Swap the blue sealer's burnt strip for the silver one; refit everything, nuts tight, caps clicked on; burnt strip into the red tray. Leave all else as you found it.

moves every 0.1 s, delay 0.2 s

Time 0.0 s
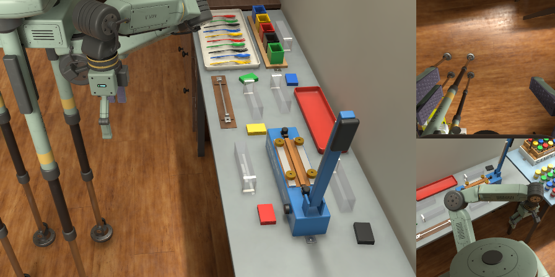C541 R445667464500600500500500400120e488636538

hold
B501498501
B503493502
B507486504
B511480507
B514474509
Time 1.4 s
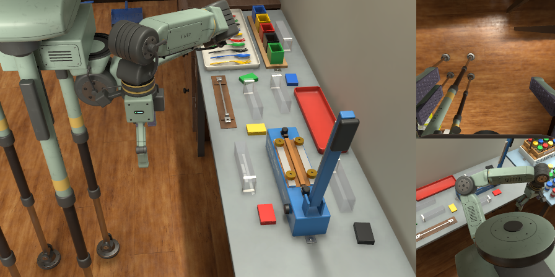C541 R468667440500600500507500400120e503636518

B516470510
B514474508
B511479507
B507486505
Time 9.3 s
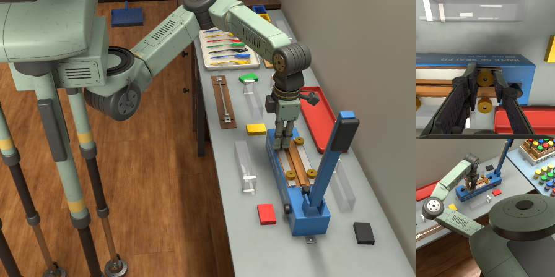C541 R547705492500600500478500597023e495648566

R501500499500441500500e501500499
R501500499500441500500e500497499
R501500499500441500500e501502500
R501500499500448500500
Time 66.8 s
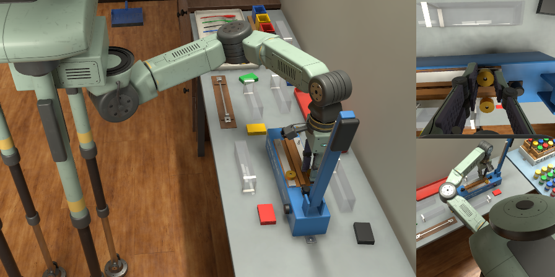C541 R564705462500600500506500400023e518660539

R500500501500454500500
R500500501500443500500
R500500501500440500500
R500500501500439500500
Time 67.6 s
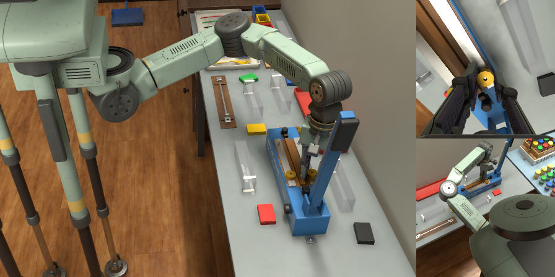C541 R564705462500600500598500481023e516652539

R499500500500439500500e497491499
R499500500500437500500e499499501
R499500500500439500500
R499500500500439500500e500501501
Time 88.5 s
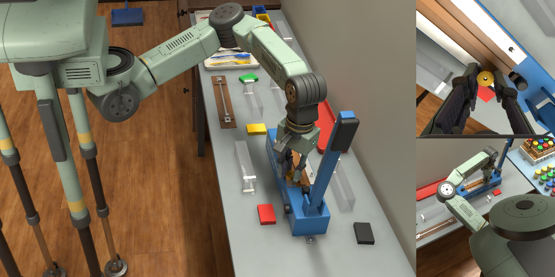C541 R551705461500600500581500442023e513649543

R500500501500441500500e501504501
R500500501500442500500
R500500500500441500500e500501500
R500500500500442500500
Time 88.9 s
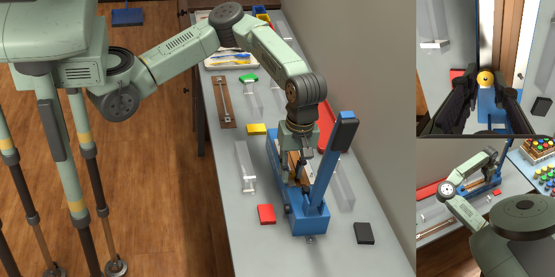C541 R551705461500600500597500523023e513649543

R499500500500442500500e502504500
R499500500500441500500e501503501
R499500500500442500500e500499500
R500500500500441500500e500500500
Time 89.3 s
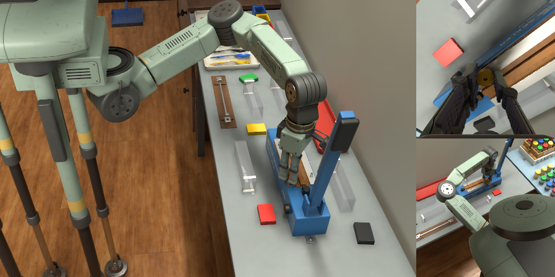C541 R551705461500600500545500589023e513649543

R500500500500441500500e499498500
R500500500500442500500e501504501
R500500500500441500500
R500500500500440500500e498495500
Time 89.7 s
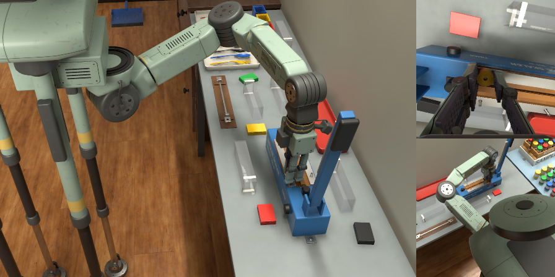C541 R551705461500600500462500593023e513648543

R500500500500442500500e501502500
R500500500500448500500
R500500500500458500510
R500500500500475500509
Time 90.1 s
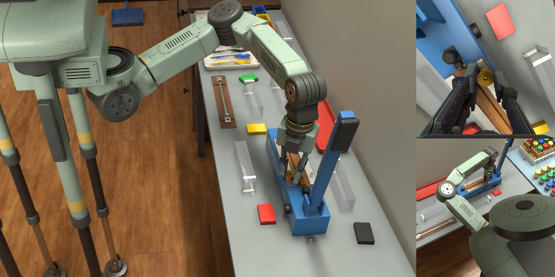C541 R551705461500600500405500532023e513648543

hold
hold
hold
hold
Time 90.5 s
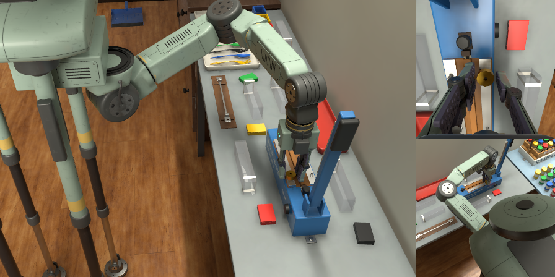C541 R551705461500600500400500492032e512646543

R500500500500524500500e504511501
R500500500500547500500
R500501500500558500500
R500500500500560500500
R500500500500561500500
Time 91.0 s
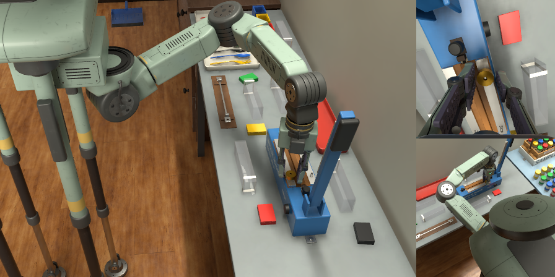C541 R551705461500600500403500525032e513650543

R500500500500560500500
R500501500500562500500e506517498
R500500499500561500500
R500500500500560500500e502506499
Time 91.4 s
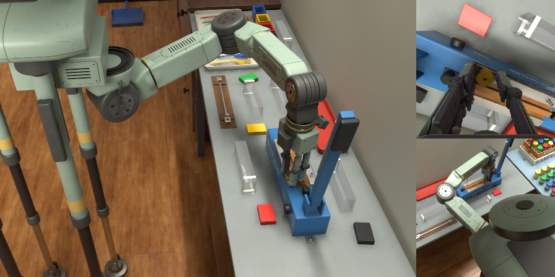C541 R551705461500600500469500595032e516658543

R500500500500560499500e499496500
R500500501500560499500
R500500500500561500500e501504500
R500500500500561500500e500498499
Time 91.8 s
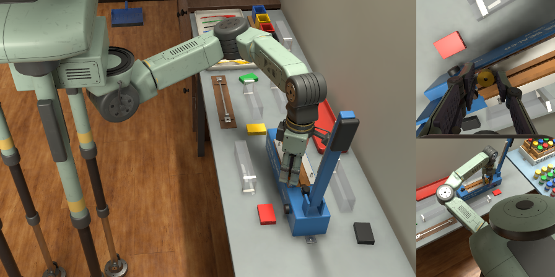C541 R551705461500600500545500589032e516659543

R500500500500561500500
R500500500500561500500
R500501500500561500500e500498499
R500500500500561500500
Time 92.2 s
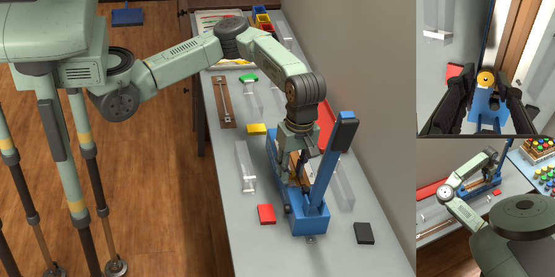C541 R551705461500600500598500521032e516659543

R500499500500561500500
R500500500500561500500e499497500
R500501500500560500500e498492500
R500499500500560500500
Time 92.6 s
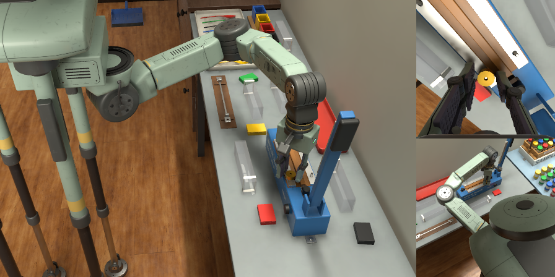C541 R551705461500600500577500436032e517661543

R500500500500555500482e501503500
R500501500500534500500
R500500500
hold
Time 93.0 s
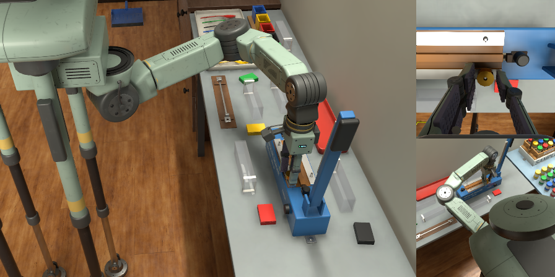C541 R551705461500600500496500400029e516660543

hold
hold
R500500500500496500500
R500500500500477500500
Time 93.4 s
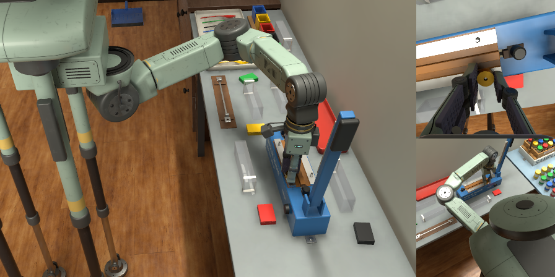C541 R551705461500600500492500400023e517660543

R500500500500455500500
R500500500500443500500
R500500500500439500500
R500500500500438500500
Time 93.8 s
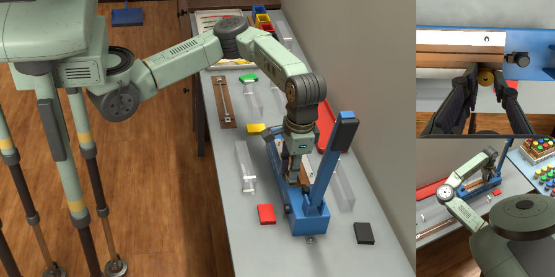C541 R551705461500600500524500403023e516658543

R500500500500439500500e493480499
R500500500500439500500
R500500501500439500500e498494499
R500500501500439500500e500500500
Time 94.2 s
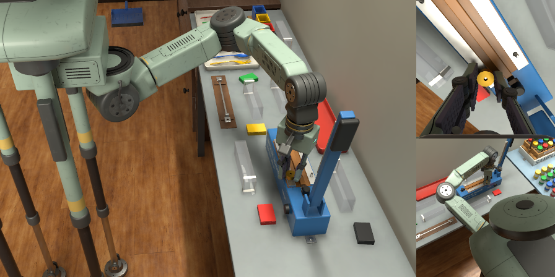C541 R551705461500600500591500458023e514651543

R500500500500440500500e499497499
R500500500500439500500e501501499
R500500500500439500500
R500500501500439500500e501502500
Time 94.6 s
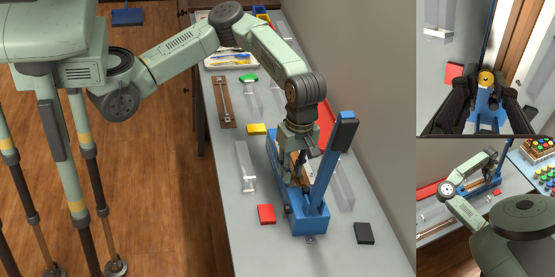C541 R551705461500600500584500554023e513649543

R500500501500439500500
R500500500500440500500e501503500
R500500500500440500500e501503501
R500500500500438500500e501502500
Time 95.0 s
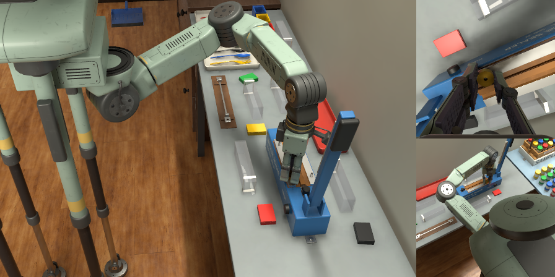C541 R551705461500600500510500599023e513648543

R500500500500438500500e500501501
R500500500500439500500
R500500500500440500500e500500500
R500500500500440500500e500501501
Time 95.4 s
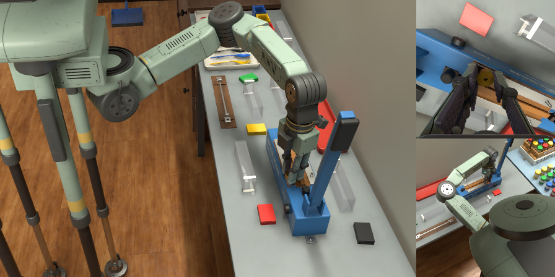C541 R551705461500600500437500577023e513649543

R500500500500445500510
R500500500500465500509
hold
R500500500500498500500
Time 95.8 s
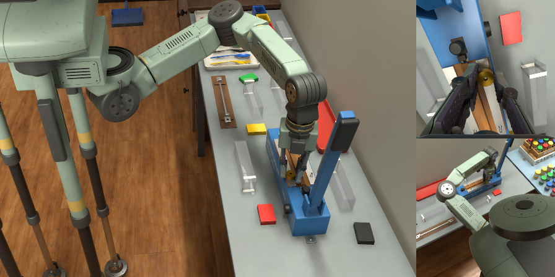C541 R551705461500600500400500504025e512647543

hold
hold
R500500500500524500500
R500500500500547500500
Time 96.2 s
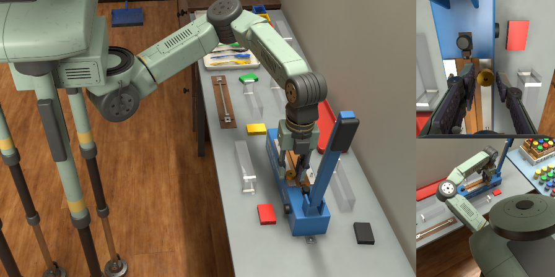C541 R551705461500600500400500492032e512646542

R500500500500557500500e506519503
R500500500500561500500
R500500500500562500500
R500500500500561500500
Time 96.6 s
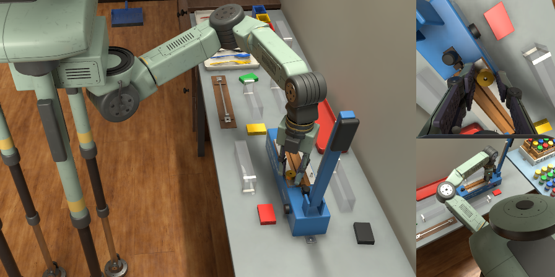C541 R551705461500600500416500554032e514651543

R500500500500562500500
R500500500500561500500
R500500500500562500500
R500500500500561500500e500500500
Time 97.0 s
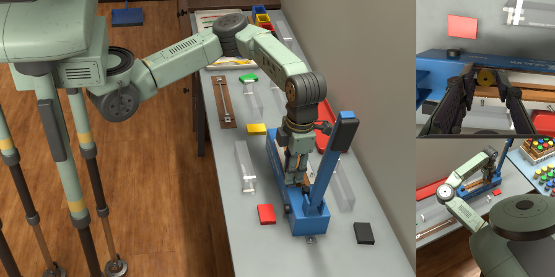C541 R551705461500600500502500600032e516658543

R500500500500560500500
R500500500500560500500
R500501500500560500500e499498501
R500500500500561500500
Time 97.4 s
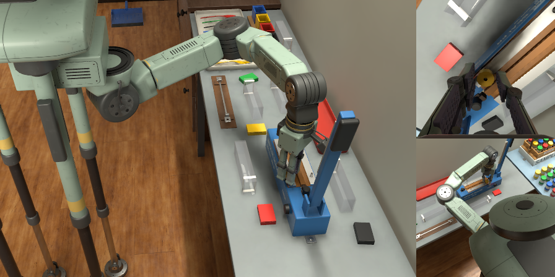C541 R551705461500600500572500570032e516659543

R500499500500561500500
R501500500500561500500e499498501
R501501500500560500500e498494501
R499500500500560500500
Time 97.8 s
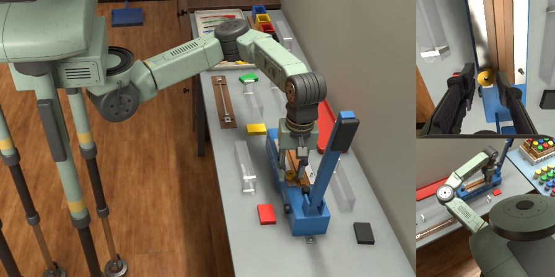C541 R551705461500600500599500487032e517661543

R500500500500560500500e500500500
R500500500500562500500e499496500
R500499500500561500500
R500500500500555500482
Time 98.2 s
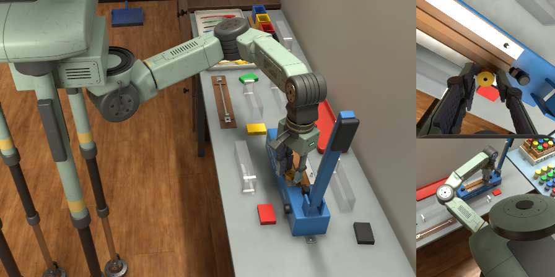C541 R551705461500600500553500415032e516660543

R500501500500534500500
hold
hold
R500500500500500500500
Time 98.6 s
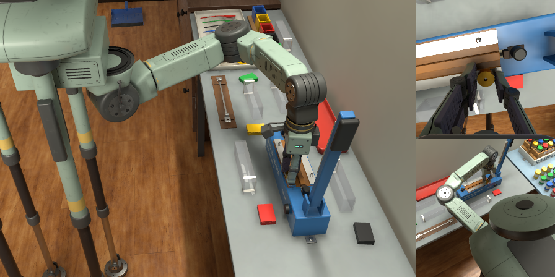C541 R551705461500600500492500400024e517661543

hold
R500500500500496500500
R500500500500476500500
R500500500500455500500
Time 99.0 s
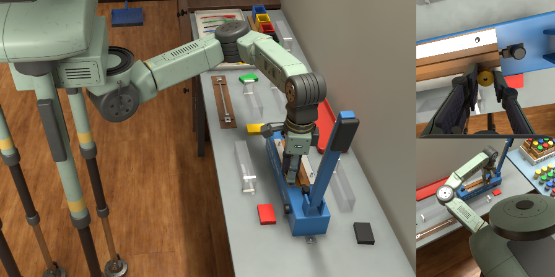C541 R551705461500600500492500400023e517662543

R500500500500443500500
R500500501500439500500
R500500501500439500500
R500500501500438500500
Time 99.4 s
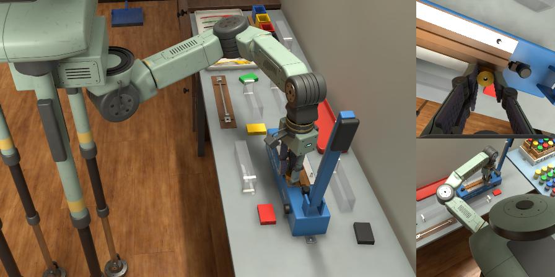C541 R551705461500600500563500422023e516657543

R500500501500438500500
R500500501500438500500
R500500501500439500500
R500500501500440500500e499496499
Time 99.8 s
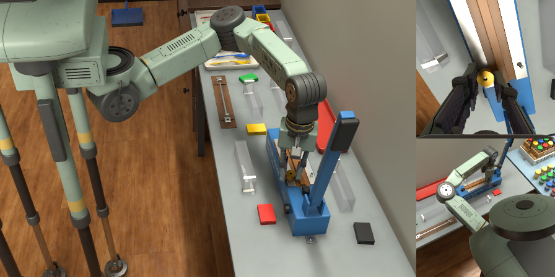C541 R551705461500600500600500491023e514652543

R500500501500438500500
R500500500500439500500e501503500
R499500500500438500500e501502500
R499500500500438500500e501503500
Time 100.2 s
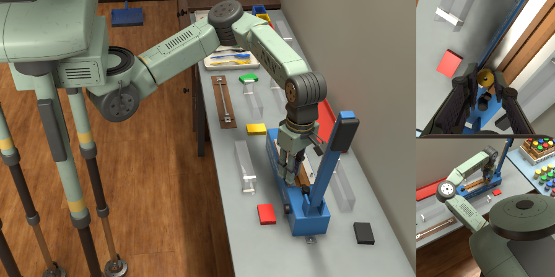C541 R551705461500600500570500571023e513648543

R499500500500439500500e500501500
R500500500500440500500e500499499
R500500500500439500500e501502500
R500500500500439500500
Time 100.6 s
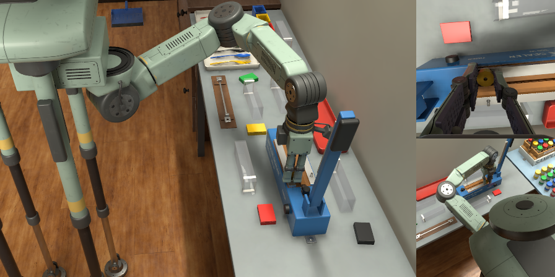C541 R551705461500600500477500597023e513649543

R500500500500440500500e500500500
R500500500500439500500e500501501
R500500500500441500500
R500500500500446500510
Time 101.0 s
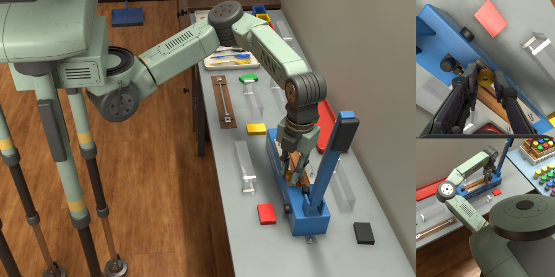C541 R551705461500600500415500552023e513648543

R500500500500466500509
R500500500500486500500
hold
hold
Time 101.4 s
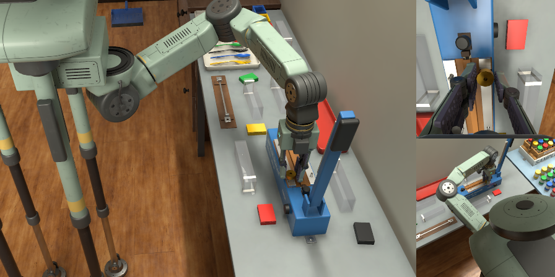C541 R551705461500600500400500492032e511644542

hold
R500500500500525500500
R500500500500549500500
R500500500500558500500e507520503
R500500500500559500500
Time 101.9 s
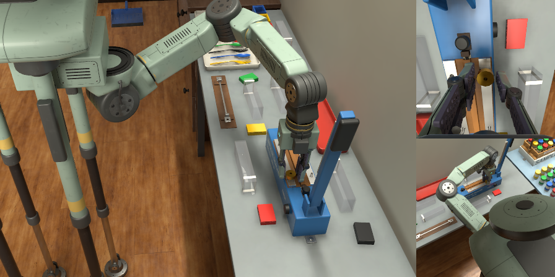C541 R551705461500600500401500516032e512647543

R500500499500562500500
R500500500500561500500
R500500500500560500500
R500500500500561500500
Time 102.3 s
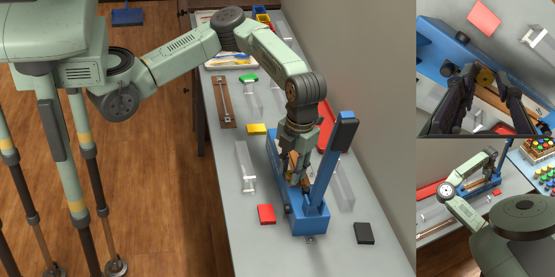C541 R551705461500600500449500586032e515654543

R500500499500562500500
R500500500500561500500e502506499
R500500500500562500500e500500500
R500500501500561500500
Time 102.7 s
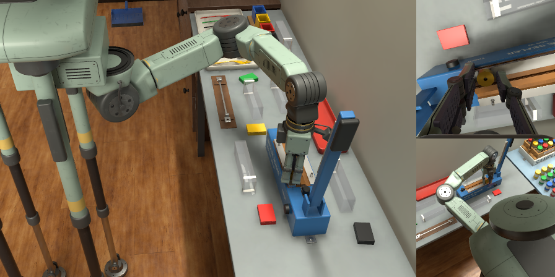C541 R551705461500600500535500594032e516659543

R500500500500560500500e501503500
R500501500500560500500e499496500
R500500500500561500500
R500500500500561500500e501504500
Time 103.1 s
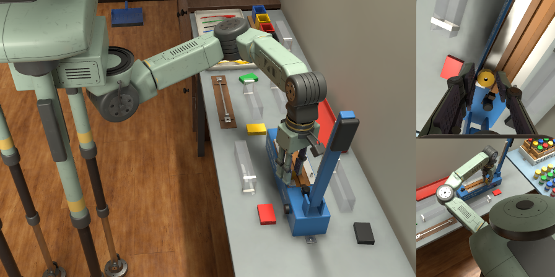C541 R551705461500600500591500541032e516660543

R501500500500561500500e499497500
R500500500500561500500
R500499500500560500500e501504500
R500500500500561500500e499497501
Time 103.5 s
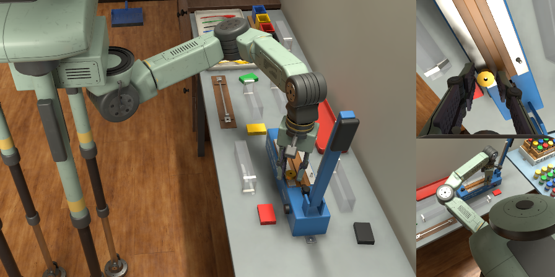C541 R551705461500600500589500454032e516659543

R500500500500562500500
R500500500500556500482
R500501500500535500500
hold
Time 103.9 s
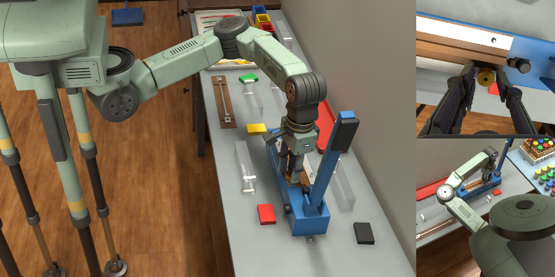C541 R551705461500600500510500400032e517661543

R500500500500502500500
hold
hold
R500499500500496500500
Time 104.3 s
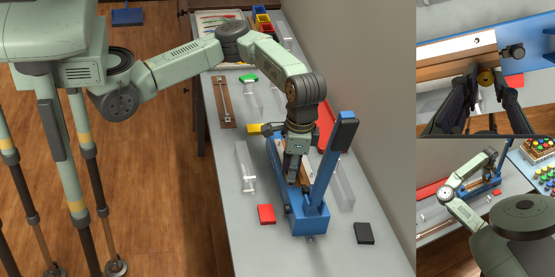C541 R551705461500600500489500401023e517661543

R500499500500476500500
R500499500500454500500
R500499500500441500500
R500499500500439500500
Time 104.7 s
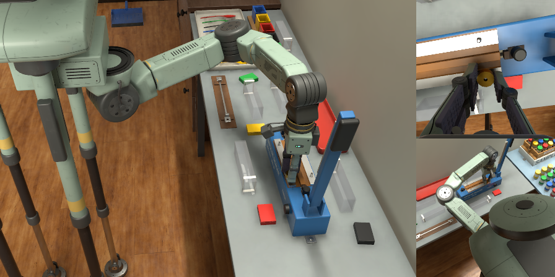C541 R551705461500600500503500400023e517660543

R500499500500440500500
R500499500500440500500
R500499500500439500500e493480499
R500499500500438500500
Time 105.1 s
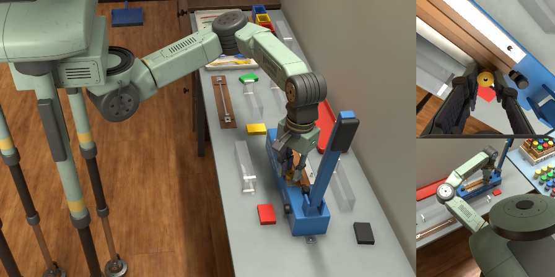C541 R551705461500600500578500438023e515655543

R500499500500440500500e498495500
R500499500500440500500e500500500
R500499500500439500500e500499500
R500499500500438500500e500500500
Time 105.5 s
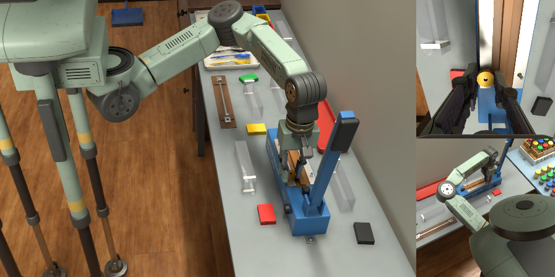C541 R551705461500600500597500523023e513649543

R500499500500438500500e499497500
R500499500500439500500e501502500
R500499500500439500500
R500499500500439500500e501502499
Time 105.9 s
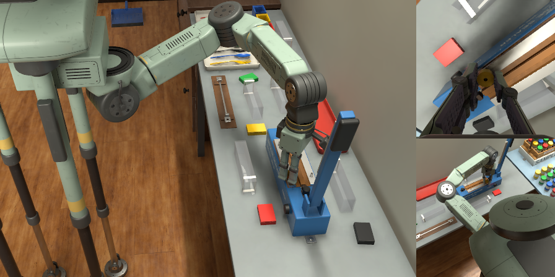C541 R551705461500600500533500594023e513649543

R500499500500439500500e500501500
R500499500500439500500e501502500
R500498500500438500500e500500500
R500498500500439500500
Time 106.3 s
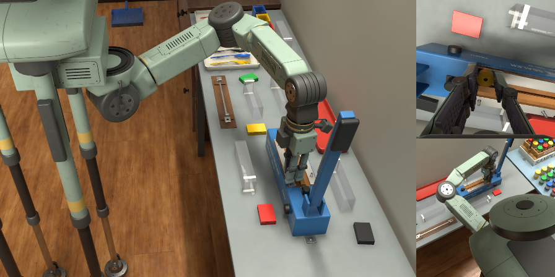C541 R551705461500600500458500591023e513649543

R500498501500440500500
R500497500500445500500
R500498500500465500500
hold
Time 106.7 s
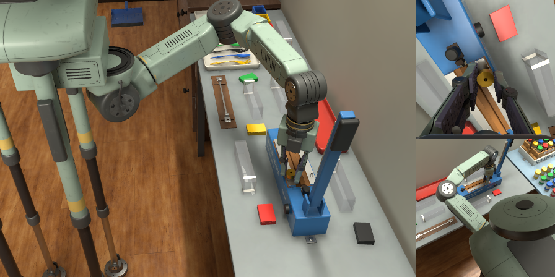C541 R551704461500600500401500513023e511643542

R500500500500498500500
hold
R500499500e502504501
R500494500e502506502
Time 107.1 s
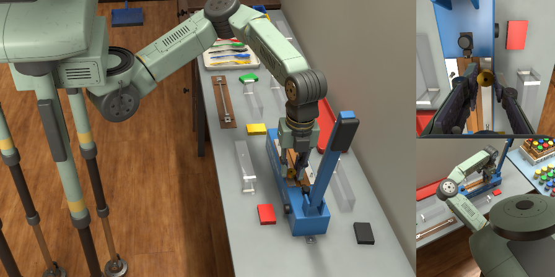C541 R551704461500600500400500492023e510642542

R500488501500501500500e502506501
R500482504500505500500e501506503
R500479511500512501500e499505507
R501485523500527500500e495508517
